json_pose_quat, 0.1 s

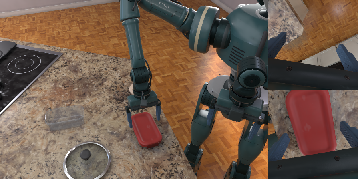R 352 -325 57, 17 18 -97, 70 -71 -1, 110. L 416 -17 251, 0 0 -100, 0 100 0, 110. Camera 954 -50 821, -66 -35 -67, -46 89 -2
{"right": {"position": [0.352, -0.325, 0.057], "rotation": [0.053, -0.917, -0.377, -0.115], "gripper": 0.110}, "left": {"position": [0.416, -0.017, 0.251], "rotation": [0.000, 0.000, 1.000, 0.000], "gripper": 0.110}}

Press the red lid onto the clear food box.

{"right": {"position": [0.357, -0.320, 0.030], "rotation": [0.053, -0.917, -0.377, -0.117]}, "left": {"position": [0.416, -0.016, 0.251]}}
